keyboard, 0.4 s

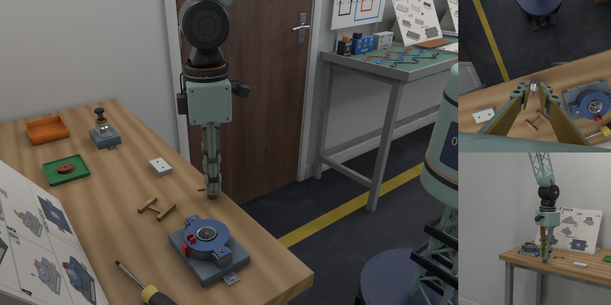R -48 437 659, 0 100 0, 15 0 -99, 24. Base. Camera 487, -1 49 87, 100 2 0

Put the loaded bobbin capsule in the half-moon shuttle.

> x24
